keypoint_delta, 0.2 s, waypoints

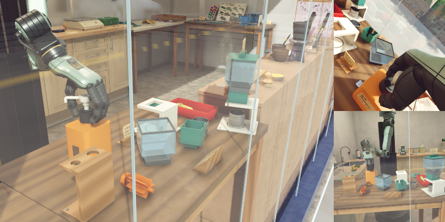R -216 340 834, 0 100 -1, 96 0 -27, 51, tips 19 21 148, 27 91 150, 5 91 150, -16 91 146. Camera 490, 0 37 93, 100 -1 0

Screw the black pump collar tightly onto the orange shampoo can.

R500499499492500476506501526t500500500i500500500m500499500r500499500
